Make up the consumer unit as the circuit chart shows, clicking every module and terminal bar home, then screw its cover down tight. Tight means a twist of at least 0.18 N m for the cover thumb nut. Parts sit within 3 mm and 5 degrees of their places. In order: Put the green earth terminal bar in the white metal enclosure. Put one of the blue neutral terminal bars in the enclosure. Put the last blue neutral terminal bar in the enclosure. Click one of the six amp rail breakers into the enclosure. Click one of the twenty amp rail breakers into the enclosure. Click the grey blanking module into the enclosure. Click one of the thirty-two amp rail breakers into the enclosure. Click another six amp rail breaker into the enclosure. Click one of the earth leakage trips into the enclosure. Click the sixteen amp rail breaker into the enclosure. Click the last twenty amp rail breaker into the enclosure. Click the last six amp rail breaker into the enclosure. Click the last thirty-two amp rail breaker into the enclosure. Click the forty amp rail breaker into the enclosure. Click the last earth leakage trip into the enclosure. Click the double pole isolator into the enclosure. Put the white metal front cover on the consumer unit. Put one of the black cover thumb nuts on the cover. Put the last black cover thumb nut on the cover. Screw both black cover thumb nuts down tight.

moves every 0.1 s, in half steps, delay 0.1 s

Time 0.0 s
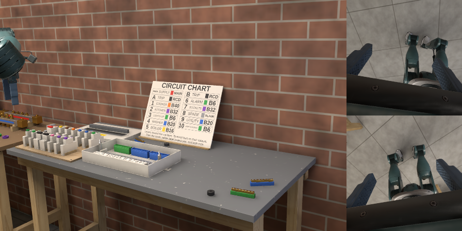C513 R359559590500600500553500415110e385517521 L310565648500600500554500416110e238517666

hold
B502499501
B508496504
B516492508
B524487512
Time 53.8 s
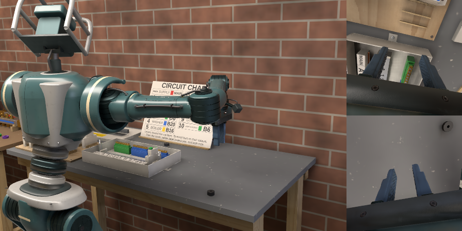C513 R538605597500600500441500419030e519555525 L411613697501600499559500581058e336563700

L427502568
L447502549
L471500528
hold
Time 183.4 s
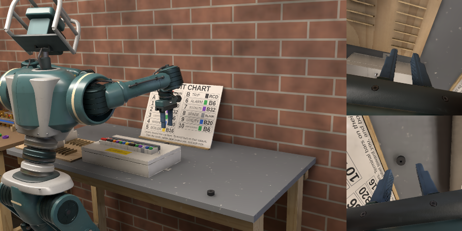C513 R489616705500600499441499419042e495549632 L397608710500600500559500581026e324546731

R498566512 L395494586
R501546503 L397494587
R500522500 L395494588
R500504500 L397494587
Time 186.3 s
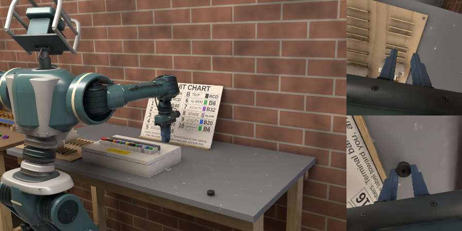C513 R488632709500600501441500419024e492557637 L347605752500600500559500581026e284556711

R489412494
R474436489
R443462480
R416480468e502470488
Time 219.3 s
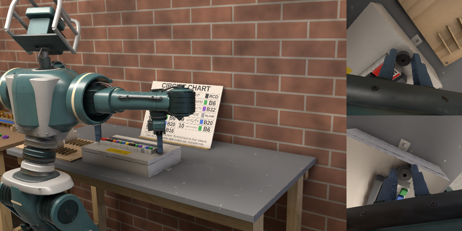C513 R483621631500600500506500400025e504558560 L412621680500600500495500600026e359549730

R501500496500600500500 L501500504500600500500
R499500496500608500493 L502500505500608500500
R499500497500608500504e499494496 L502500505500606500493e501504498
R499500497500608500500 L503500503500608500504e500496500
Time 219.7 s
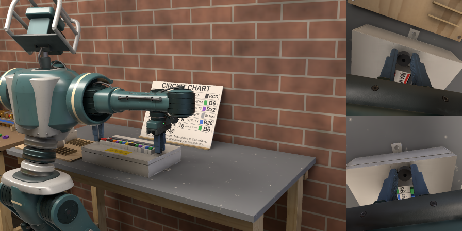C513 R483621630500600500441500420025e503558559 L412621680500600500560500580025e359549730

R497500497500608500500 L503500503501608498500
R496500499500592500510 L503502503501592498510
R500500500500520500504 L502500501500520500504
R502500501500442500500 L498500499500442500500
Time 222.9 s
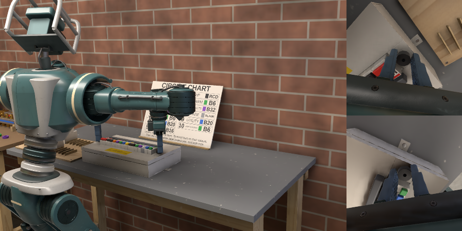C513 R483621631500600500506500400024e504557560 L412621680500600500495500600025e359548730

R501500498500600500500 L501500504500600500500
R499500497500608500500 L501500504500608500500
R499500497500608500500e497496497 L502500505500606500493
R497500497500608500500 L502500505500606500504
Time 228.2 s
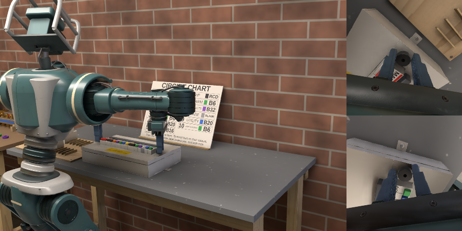C513 R483622631500600500487500401028e504558560 L412622680500600500513500599028e359549730

R501500498502560501500 L499500502500560500500
R499500497502598501500 L501500504500598500500
R499500497500608500493 L501500504500608500493
R499500497500608500504 L502500505500608500504e497496501
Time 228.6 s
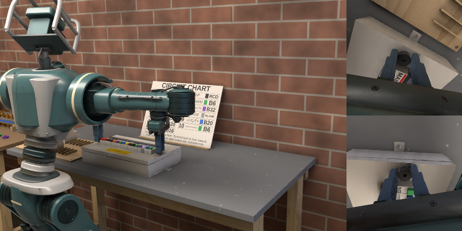C513 R483621630500600500458500409025e503558559 L412622680500600500543500590024e359549730

R497500497500608500500 L502500505500608500500
R496500499500606500500e500494500 L503500503500606500500e500496500
R496500499500598500510 L503500503501598498510
R498500499500550500504 L501500503501550498504
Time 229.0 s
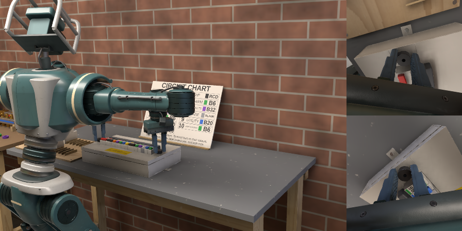C513 R482621630500600500406500465029e503558559 L413622681500600500594500534029e359549730

R500502500500498500500 L500500500500498500500
R502500501500470500500 L499500497500470500500
R502500501500464500500 L499500497500464500500
R502500501500464500500 L498500499500464500500
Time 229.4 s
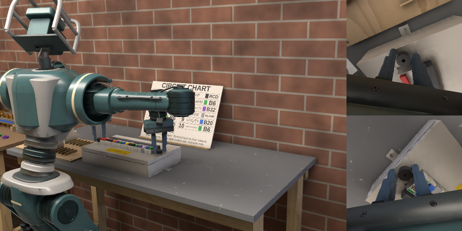C513 R482622630500600500405500469029e503558559 L413622681500600500595500531028e359549730

R502500501500460500500 L500500500500458500500
R502500501500434500500 L498500499500434500500e503496497
R503500503500408500500 L496500499500410500500
R503500503500396500500 L497500497500396500500
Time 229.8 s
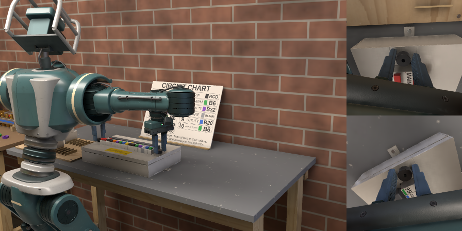C513 R483622630500600500421500438029e503558559 L413622681500600500578500562028e359549730

R502500505500394500500 L499500496499392502500
R501500504500392500500e502494507 L499500496499394502500e502496501
R501500504500406500489 L499500496500408500490
R500500500500480500500 L500500500500480500500
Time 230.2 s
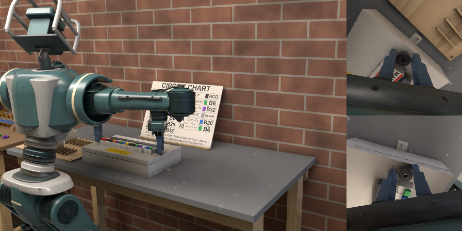C513 R483622631500600500496500400029e504558560 L412622680500600500505500600028e359549730

R499500497500560500500 L499500502500558500500
R499500497500598500500 L501500504500598500500
R499500497500606500500 L502500505500606500500e497496501
R497500497500608500500 L502500505500608500493
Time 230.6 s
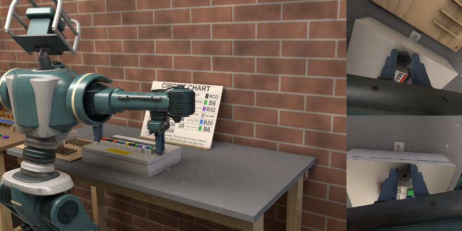C513 R483622630500600500458500409024e503558559 L412622680500600500543500590024e359549730

R496500499500608500500 L503500503500608500504
R496500499500608500500 L503500503500608500500
R496500501500594500510e497496501 L503500503500592500510
R499500502500520500505 L502500501500520500504
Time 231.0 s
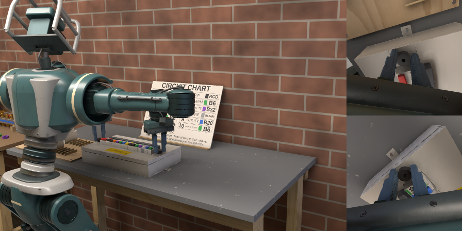C513 R483622630500600500406500465024e503558559 L413622681500600500594500534029e359550730

R503500503500440500500 L498502499498442499500e498494499
R504502501500400500500 L497500497500400500500
R504500501500392500500 L495498496500392500500
R503500503500394500500 L497500497500394500500
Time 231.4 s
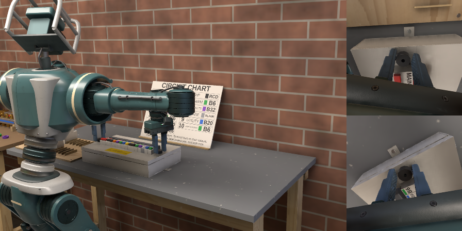C513 R483622630500600500427500431029e503558559 L413622681500600500573500568028e359549730

R502500505500394500500 L499502497500392500500
R501500504500392500500e502492507 L499500496500392500500e503496499
R501500504500406500489 L499500496500406500490
R499498502500478500500 L500500500500468500500
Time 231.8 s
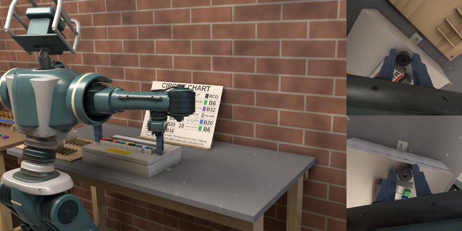C513 R483622631500600500496500400029e504558560 L412622680500600500504500600028e359549730

R501500498500560500500 L499500502500538500500
R499500497500600500500 L501500504500574500500
R499500497500608500500 L501500504500580500500
R499500497500608500500 L501500504500580500500
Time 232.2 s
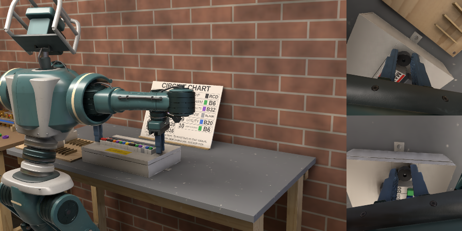C513 R483622630500600500466500406024e504558560 L412622680500600500523500597024e359549730

R497500497500608500500 L501500504500582500500e501492498
R496500499500608500500 L501500503500582500494
R496500499500594500510e498496499 L503500503500580500500
R500500500500522500505 L503500503500580500500
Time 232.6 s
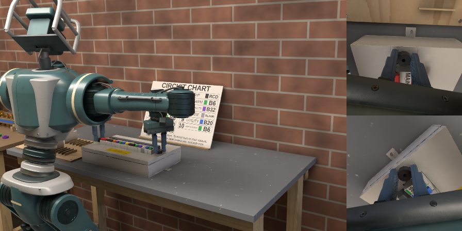C513 R482622630500600500406500465024e503558559 L413622681500600500578500563023e359549730

R502500501500442500500 L501500503500568500510
R503502503500400500500 L499500502500508500505
R503500503500392500500 L498500499500440500500
R503500503500392500500 L497500497500406500500
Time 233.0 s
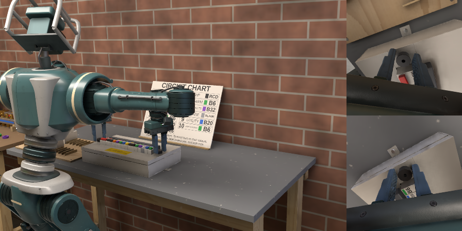C513 R483622630500600500427500432029e503558559 L413622681500600500590500543028e359549730

R503500503500392500500e502494505 L497500497500400500500e501502498
R501500504500392500500 L499500497500398500500
R500498506500400500500 L499500496500398500500
R501500503500436500500 L499500496500398500500e503494499
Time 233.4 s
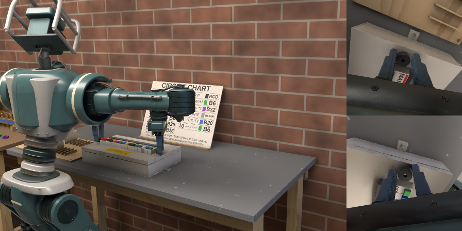C513 R483622631500600500487500401029e504557560 L412622680500600500547500588028e359549730

R502500501500476500500 L499500496500406500500
L499500497500440500500
L500500500500476500500
L500500500
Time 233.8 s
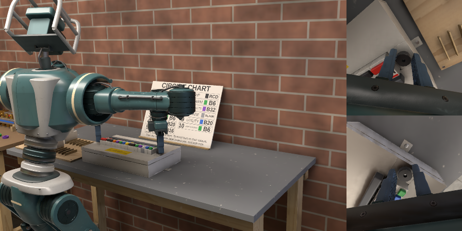C513 R483622631500600500516500401029e504558560 L412622680500600500485500599028e359549730

hold
hold
hold
R498500499
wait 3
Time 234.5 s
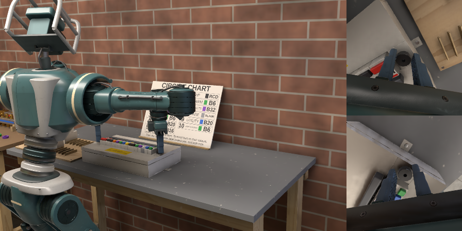C513 R483622631500600500515500401029e504558560 L412622680500600500484500599028e359549730

R501500498500532500489 L499500502500534500490
R499500497500566500500 L501500504500566500500
R499500496500580500500 L501500504500580500500
R497500497500580500500 L501500504500580500500
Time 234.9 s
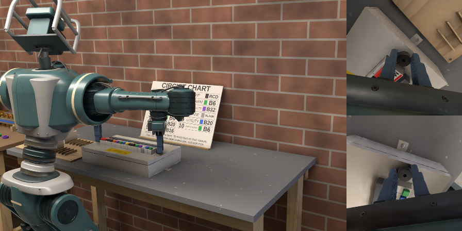C513 R483622631500600500485500401025e504558560 L412622680500600500515500599025e359549730

R497500497500580500500 L501500504500580500500e501494498
R497500497500580500500e497496497 L501500503500580500493
R497500497500582500504 L503500503500582500504
R496500499500582500500 L503500503500582500500
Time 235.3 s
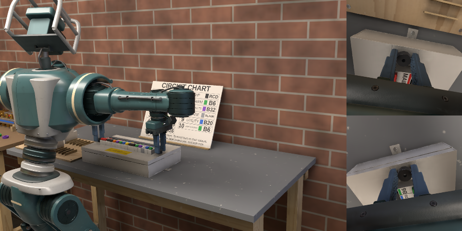C513 R483622630500600500433500426025e503558559 L412622680500600500568500574025e359549730

R496500499500582500500 L503500503500582500500
R496500499500568500510 L501500503500568500510
R497500501500506500504 L500500500500506500504
R502500501500440500500 L499500497500440500500
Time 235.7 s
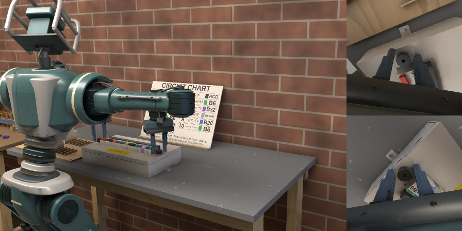C513 R482622630500600500405500468035e503558559 L413622681500600500595500532035e359549730

R506500502500406500500 L497500497500406500500
R505500504500398500500e501494503 L497500497500398500500e501494498
R502500505500398500500 L497500497500398500500
R502500505500400500500 L499500497500400500500
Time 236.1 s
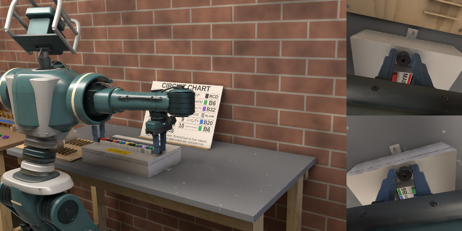C513 R483622630500600500445500416029e503558559 L412622680500600500555500584029e359549730

R501500504500398500500 L499500497500398500500
R501500504500410500489 L499500496500410500489
R500500500500474500500 L501500498500474500500
R501500498500540500500 L499500502500540500500e501492498
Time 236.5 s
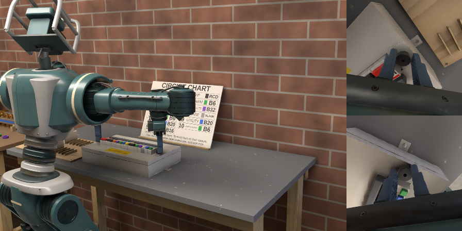C513 R483622631500600499508499400024e504558560 L412622680500600500493500600025e359549730

R499500497500574500500 L501500504500574500500
R499500497502580501500e496496494 L501500504500580500500
R499500497500582500500 L501500504500582500500
R499500497500578500500 L501500504500578500500
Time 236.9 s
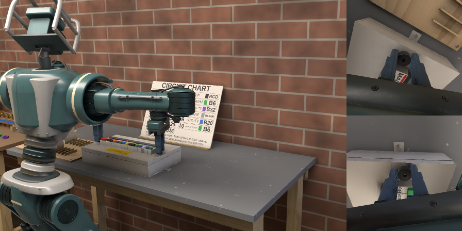C513 R483622630500600500464500407023e504558560 L412622680500600500536500593024e359549730

R500500500500490500500 L500500500500490500500
hold
hold
hold
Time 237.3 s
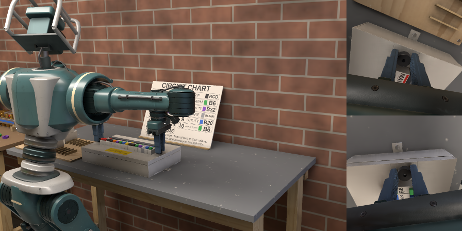C513 R483622630500600500454500411023e503558559 L412622680500600500546500589023e359549730

hold
R501500503500464500510 L500500500500514500492
R501500504500430500505 L502500501500528500500
R501500504500414500500 L502500501500532500500
R501500503502418501500 L502500501500528500500
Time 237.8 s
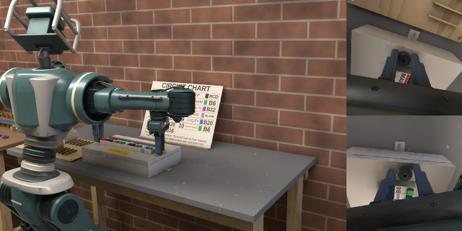C513 R483622631500600500477500403030e504558560 L412622680500600500554500584023e359549730

R501500503500448500500 L502500501500518500500
hold
R500500500500498500500
hold
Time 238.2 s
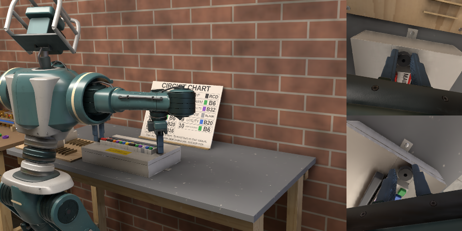C513 R483622631500600500516500401028e504558561 L412622680500600500563500577023e359549730

hold
hold
R501502498500532500490 L501500498501502498510
R501502498500566500500e499494497 L501500498501502498504e500502500
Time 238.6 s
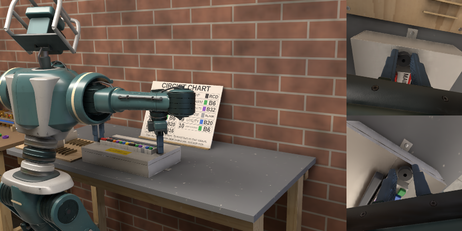C513 R483622631500600500516500401028e504558560 L412622680500600500564500577023e359549730

R501500498500580500500 L500500500500502500500e503492497
R499500497500582500500
R499500497500580500500
R499500497500580500493 L500496500
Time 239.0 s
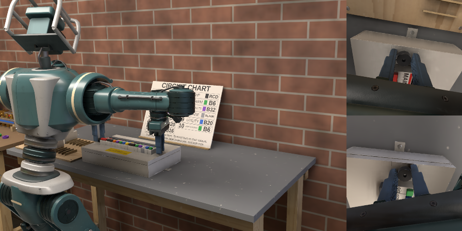C513 R483622630500600500463500407025e503558559 L412622680500600500565500576027e359548730

R496498499500582500504 L500476500
R496498499500582500500 L498456499
R496498499499582502500 L492450504
R496498499499574502510e502496501 L487456506500500500540
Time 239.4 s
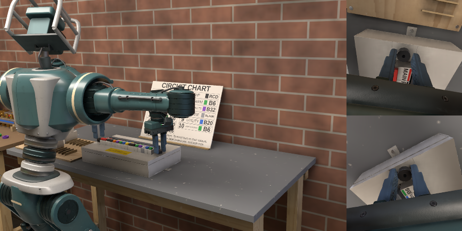C513 R483622630500600500418500443025e503558559 L412617680500600500564500576027e358546730

R500500500500474500504 L503516499500500500540
L510534495500500500538
L506520496
hold
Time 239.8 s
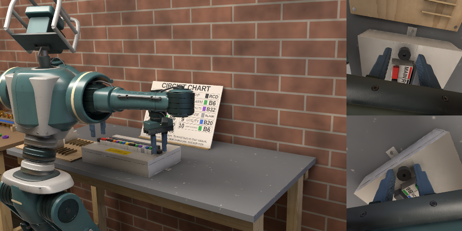C513 R483622630500600500416500445035e503558559 L412617680500600500565500576050e358546730

hold
hold
R501498503500462500500
R503498503500422500500
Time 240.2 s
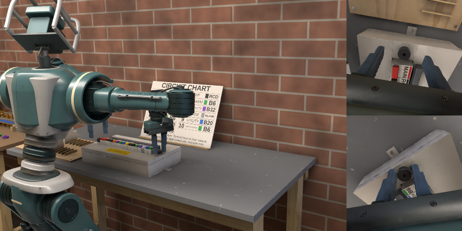C513 R483622630500600500416500445029e503558559 L412616680500600500565500576070e358545730

R503498503500406500500
R501500503500412500486
R501500503500442500500
hold
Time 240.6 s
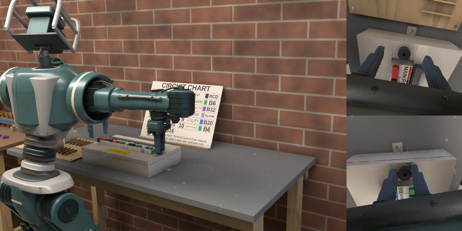C513 R483621630500600500462500408026e503558559 L412616680500600500565500576070e358545730

R499500502500496500500
R500500500500502500500
R500500500500518500500
R500500500500536500500
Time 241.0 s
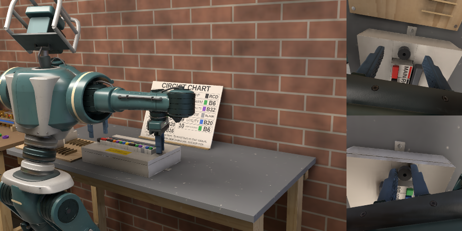C513 R483621631500600500471500404025e504558559 L412616680500600500565500576070e358545730

R498500499500540500500
R498500499500534500500
R500500500500522500500
hold
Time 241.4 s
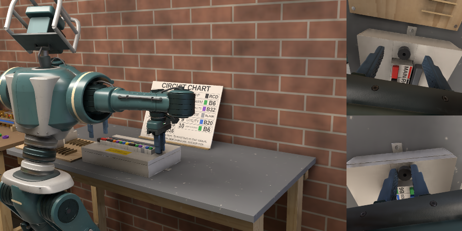C513 R483621630500600500449500414025e503559559 L412616680500600500565500576070e358545730

hold
hold
hold
R500500500500502500510 L495482502
R500500500500502500503 L489464507
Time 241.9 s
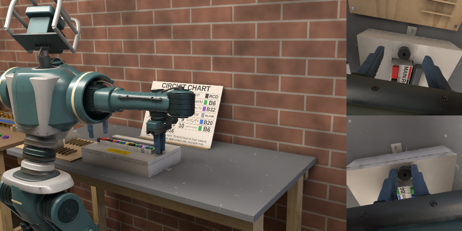C513 R483621630500600500446500416025e503559559 L412616680500600500565500576070e358545730

L480456510
L468456514
L452454523
R500496500 L439450527
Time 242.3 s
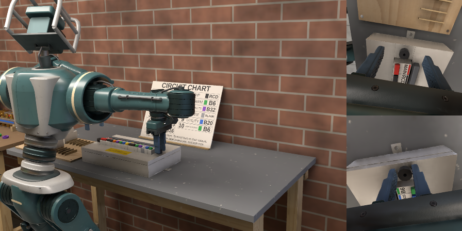C513 R483622630500600500446500416028e503559559 L407607683500600500565500576070e351541731

R498478499 L437452529
R500458500 L445460523
R506452496 L468478514
R510454489500500500540
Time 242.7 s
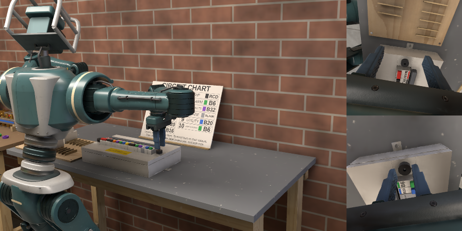C513 R483616630500600500446500416028e503558559 L395598688501600500565499576070e334538731

R518458479500500500540 L500500500
R526460473500500500538
R537458462 L500500500
R544454452
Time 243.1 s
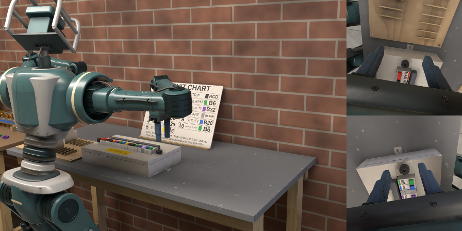C513 R488607625500600500446500416055e501557553 L394597689500600500565500576070e332538731

R544458452
R539466461e478510467
R523480476e489510483 Le496496499
hold
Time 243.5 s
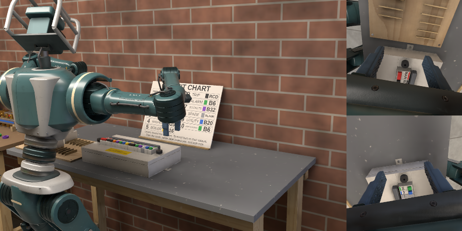C513 R496598616500600500446500416070e495558543 L394598689500600501565500576070e332539731

hold
hold
hold
hold
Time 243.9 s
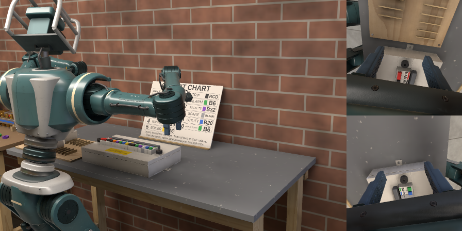C513 R496598616500600500446500416070e494558543 L394598689500600500565500576070e332538730

hold
hold
hold
hold
